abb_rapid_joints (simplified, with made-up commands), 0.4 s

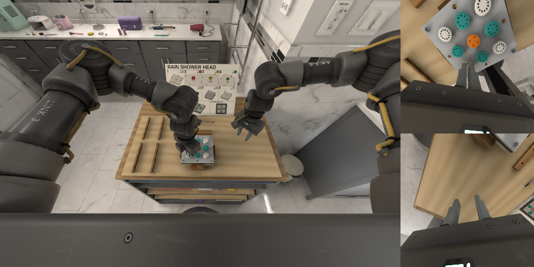R joints 101 28 -113 112 -69 2 38, 477 -198 136, 0 0 -100, 71 70 0, 35. L joints 95 6 -109 115 -71 -4 152, 402 54 105, 0 0 -100, -71 -70 0, 5. Torso joints 821. Base. Head 0 54. Camera 121 2 647, 58 0 -81, 0 -100 0
T_ROB_R: MoveAbsJ [101.0,27.7,-113.4,112.2,-69.5,2.4,38.4], v10, fine, tool0;
T_ROB_R: g_MoveTo 34.6;
T_ROB_L: MoveAbsJ [94.8,5.7,-109.3,114.8,-70.9,-3.5,152.3], v10, fine, tool0;
T_ROB_L: g_MoveTo 5.1;
Set_torso [821.3];
Set_base [0.0,0.0,0.0];
Set_head [0.1,54.4];

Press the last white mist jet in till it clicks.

T_ROB_R: MoveAbsJ [100.8,27.6,-113.6,111.6,-69.3,2.4,38.0], v10, fine, tool0;
T_ROB_L: MoveAbsJ [92.6,5.6,-110.6,113.3,-70.3,-5.3,150.9], v30, fine, tool0;
T_ROB_L: g_MoveTo 7.5;
Set_base [0.1,0.0,0.0];
